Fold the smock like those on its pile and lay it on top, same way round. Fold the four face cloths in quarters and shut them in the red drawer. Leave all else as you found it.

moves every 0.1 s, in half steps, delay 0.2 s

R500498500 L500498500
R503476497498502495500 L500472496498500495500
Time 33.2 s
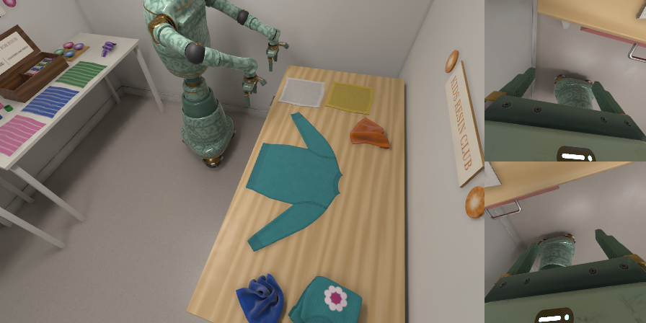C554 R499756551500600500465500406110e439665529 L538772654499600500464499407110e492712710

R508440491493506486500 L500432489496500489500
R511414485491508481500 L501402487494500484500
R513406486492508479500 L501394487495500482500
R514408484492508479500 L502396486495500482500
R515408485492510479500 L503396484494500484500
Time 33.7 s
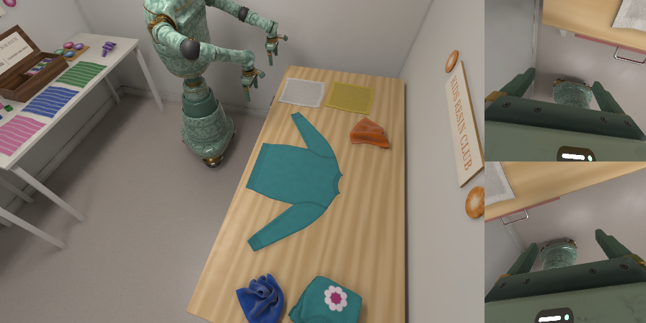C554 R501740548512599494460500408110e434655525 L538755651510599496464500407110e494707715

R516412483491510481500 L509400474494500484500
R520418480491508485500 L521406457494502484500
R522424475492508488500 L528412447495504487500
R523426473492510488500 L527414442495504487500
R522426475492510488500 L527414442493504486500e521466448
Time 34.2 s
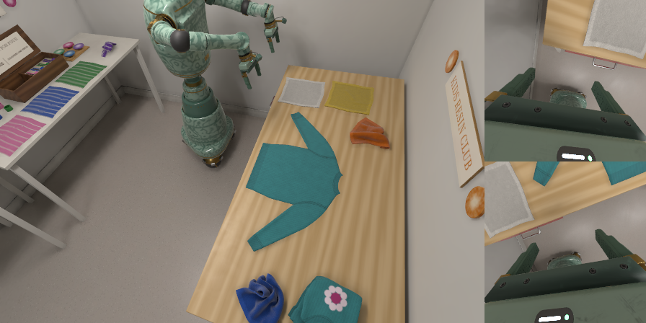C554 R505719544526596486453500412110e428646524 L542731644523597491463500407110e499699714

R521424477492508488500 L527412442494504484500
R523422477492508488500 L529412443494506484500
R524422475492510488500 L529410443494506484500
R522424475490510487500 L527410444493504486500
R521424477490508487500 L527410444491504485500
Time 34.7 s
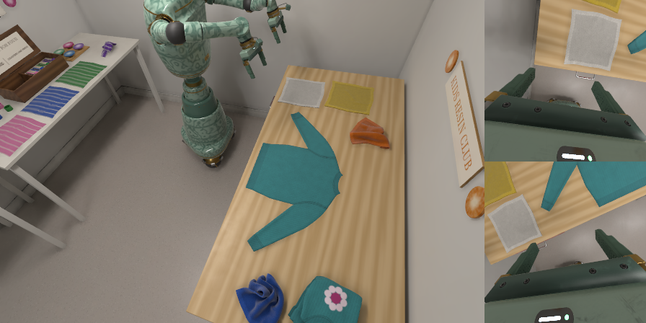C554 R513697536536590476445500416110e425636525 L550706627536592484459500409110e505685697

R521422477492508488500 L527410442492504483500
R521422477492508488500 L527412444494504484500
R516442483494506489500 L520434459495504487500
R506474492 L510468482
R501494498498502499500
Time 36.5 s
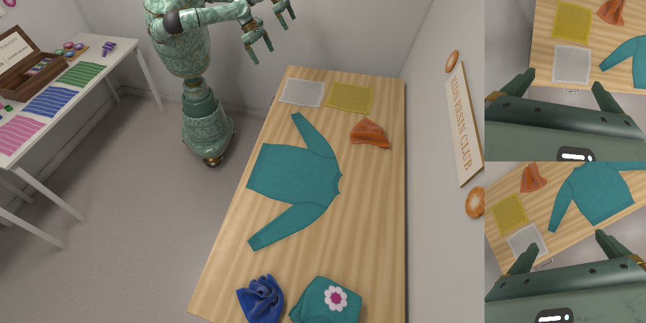C554 R518678530543584466439500421110e425629528 L557683612547585477455500411110e506672683

B506490500
B507487500
B509485500
B510482500
B512480500
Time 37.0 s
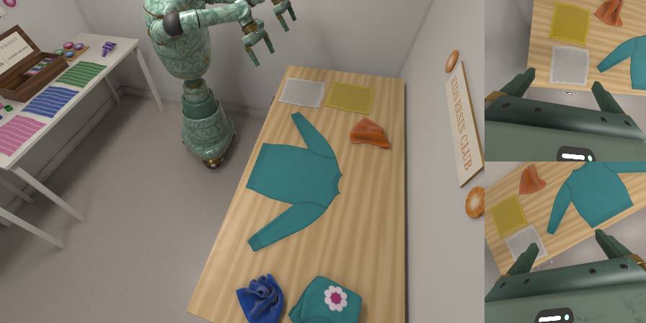C554 R519678525543584466439500421110e425629524 L558683608547585477455500411110e507672679

B513477500
B515475500
B516472500
B517470500
B518468500
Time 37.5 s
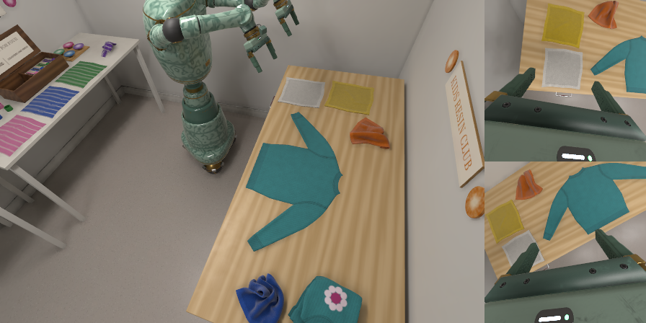C554 R521678512543584466439500421110e427629511 L560683595547585477455500411110e509672666

B519466500
B520464500
B521463500
B523461500
B524460500
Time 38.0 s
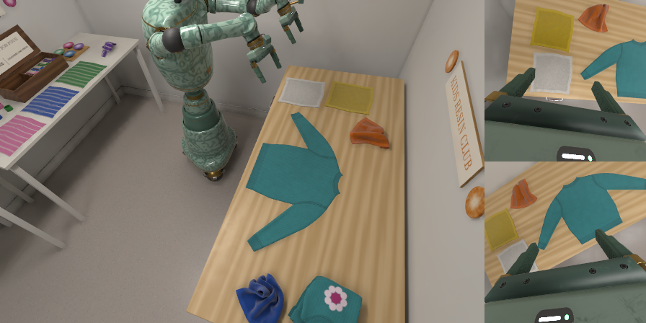C554 R524678493543584466439500421110e430629491 L563683575547585477455500411110e512672646

B524459501
B524458501
B524456500
B525456500
B526455500
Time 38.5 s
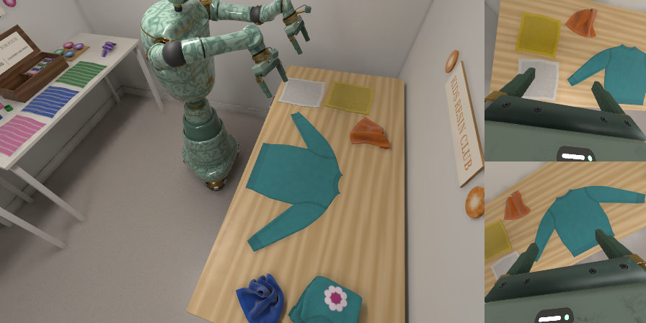C554 R529678468543584466439500421110e435629467 L567683551547585477456500410110e516672622

B526455500
L500500500 B526455500
B526455500
B525455500
B525456500
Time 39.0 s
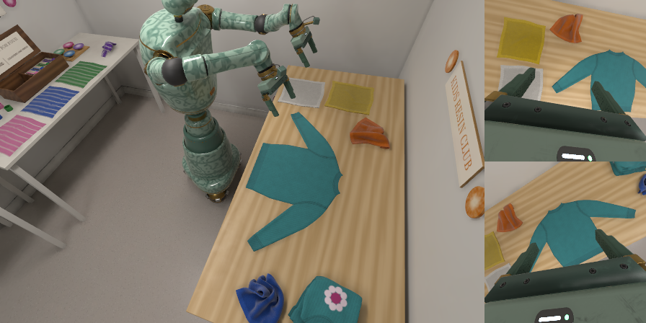C554 R533678441543584466439500421110e439629440 L572683523547585477456500410110e520672594

B525456500
B525457500
B525457500
B524459500
B523460500
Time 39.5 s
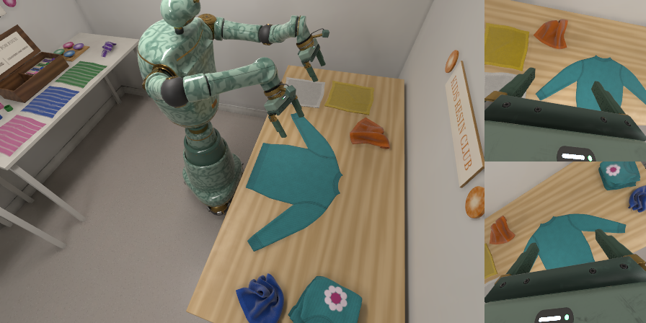C554 R538678412543584466439500421110e444629408 L576683494547585477456500410110e526672562

B522461500
B521463500
B520465500
B519466500
B518468501
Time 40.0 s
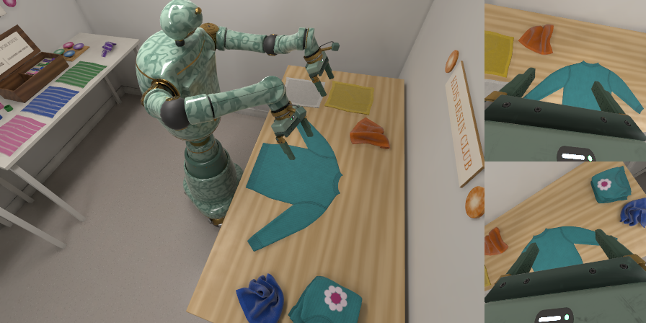C554 R541678390543584466439500421110e447629389 L580683472547585477456500410110e529672543

B517470501
B516473500
B515475500
B513477500
B511480500
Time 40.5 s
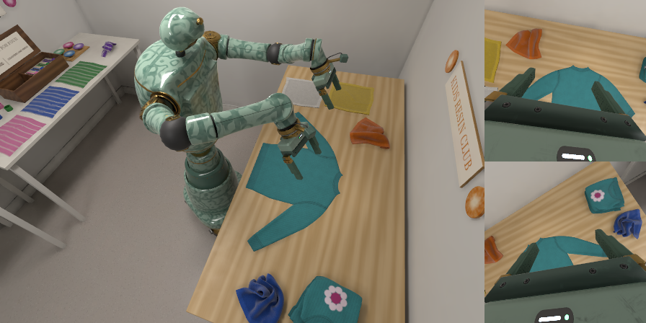C554 R544678371543584466439500421110e451629370 L583683454547585477456500410110e532672525

B510483500
B509485500
B507488500
B505491500
B504493500
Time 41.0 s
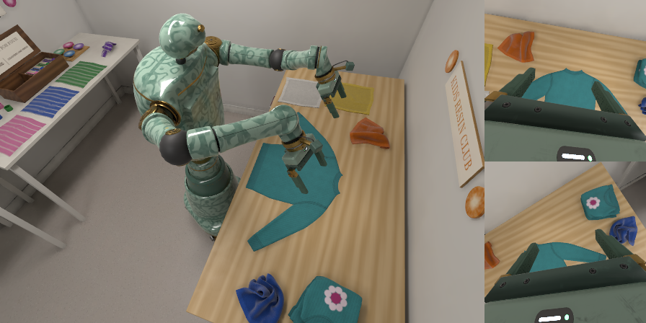C554 R546678360543584466439500421110e453629358 L585683442547585477456500410110e534672513

hold
hold
hold
hold
hold
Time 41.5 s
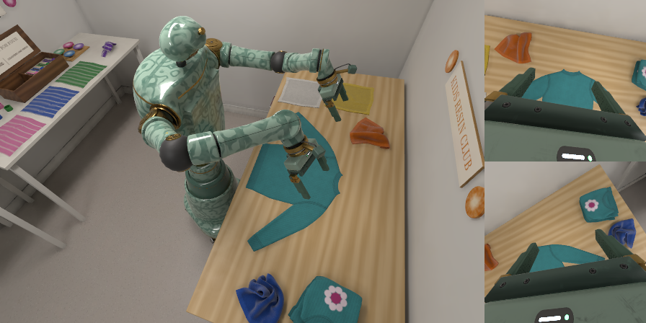C554 R547678356543584466439500421110e453629355 L586683439547585477456500410110e534672510

hold
R500502500 L500502500
R499510502e501512498 L499510502e504510502
R500524500e504526495 L500524500e507522503
R501538498e503538493 L502538501e511536505
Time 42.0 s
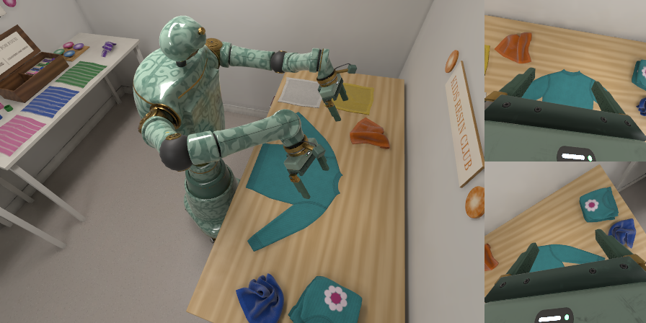C554 R547678356543584466439500421110e453630355 L586683439547585477456500410110e534673510

R503548499e504546491 L503548499e513544506
R500558500e507552488 L500558500e514550508
R499550502e505548489 L498550499e513544506
R497540501e504542491 L498538499499500502500e514538504
R498538499502500501500e506542492 L499538502e515538505
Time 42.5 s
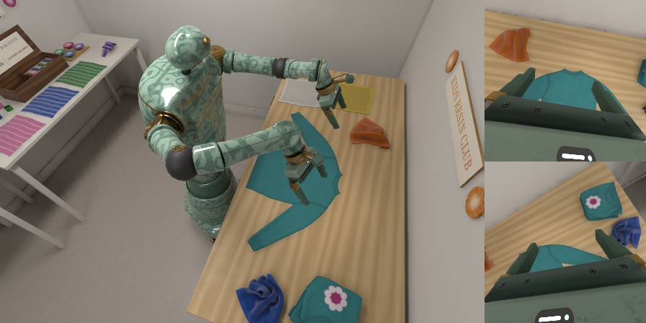C554 R547689356543584466439500421110e455639353 L586695439547585477456500410110e537682511

R500542500e506544492 L499544502e515540506
R500540500e506542492 L500540500e515536506
R499540502e504542491 L500540500e515536506
R497540501e505542489 L497540501e516536507
R499536502e504542491 L497538501e516534507
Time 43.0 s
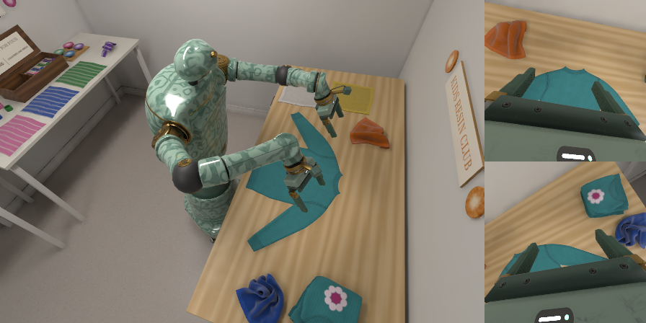C554 R548701356543584467439500421110e456651350 L586706439546585477456500410110e541693513

R499538502e505544489 L499538502e516530507
R497536501e505542489 L499536502e516526509
R496532500e502538490 L497532501e516522509
R497526501498500499500e502536490 L496526500e518518510
R497518501e501532492 L497518501e516508509
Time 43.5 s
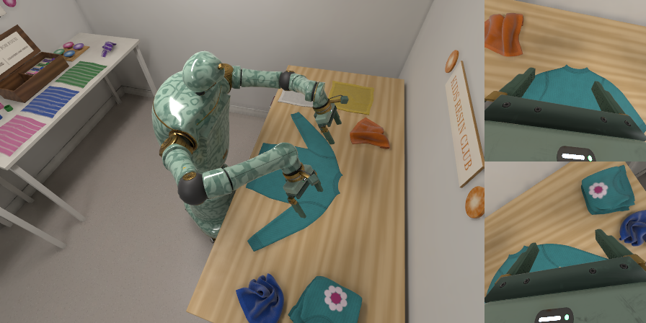C554 R547712356543584467439500421110e457662347 L586717439547585477456500410110e545701515

R497506501e500518496 L497504501e509494508
L497496503501500498500e502490505
hold
R497500501
hold
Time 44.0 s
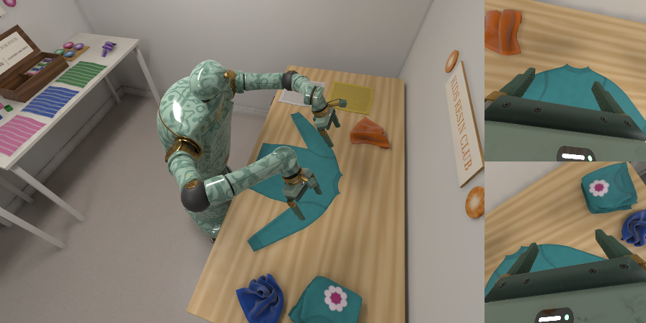C554 R547715356543584466439500421110e457668345 L586720439547585477456500410110e548702517

R496504500502500501491 L498500505499500502493
R472520499503496508500 L480496535499500508500
R448540495509490515491 L462494566496500514493
R433548493512488518500 L455492583497500516500
R432550492511488520491 L453492587497500516493
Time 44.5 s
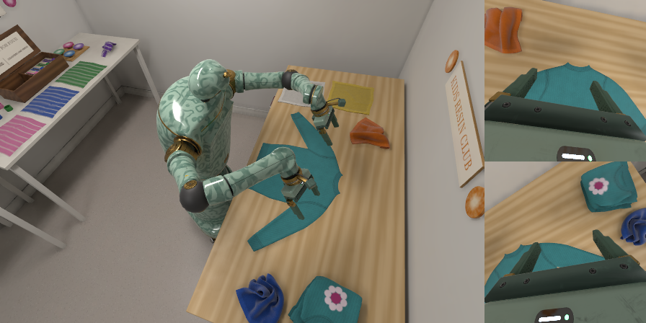C554 R545717356541585468440499420101e455669345 L584720442545586477456499410103e548702521

R434550491511490520500 L455492587497500516500
R433550493511490520492 L455492587498500519492
R433550495511488520500 L453490587498500519500
R432550492511488520491 L454490585498498519493
R432548490511490520500 L453492587498498519500
